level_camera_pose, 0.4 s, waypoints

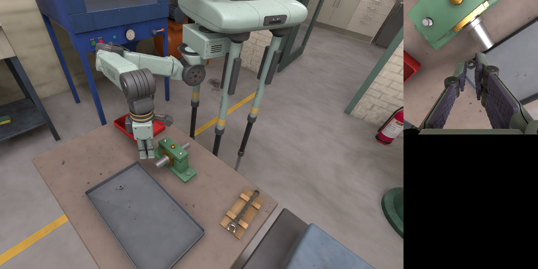R -135 525 460, 0 100 -1, 18 -1 -98, 12. Base. Camera 620, 6 69 73, 100 -8 0
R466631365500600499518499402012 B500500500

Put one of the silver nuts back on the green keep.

R472625371500600500578500437008
